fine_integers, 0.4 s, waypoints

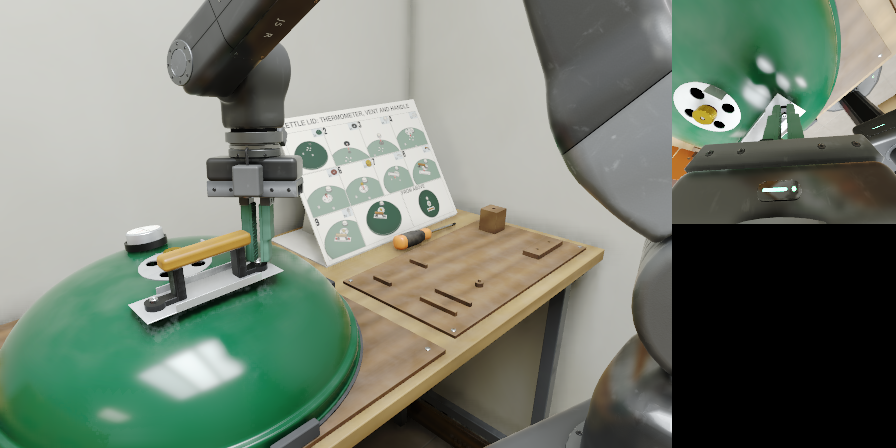R 482 203 154, -14 8 -99, -53 -85 1, 8. Camera -78 359 410, 84 -40 -36, -44 -90 -2
48183,20335,15368,-29710,8577,2446,756

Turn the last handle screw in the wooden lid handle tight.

47487,19927,15318,-23456,19282,1826,0
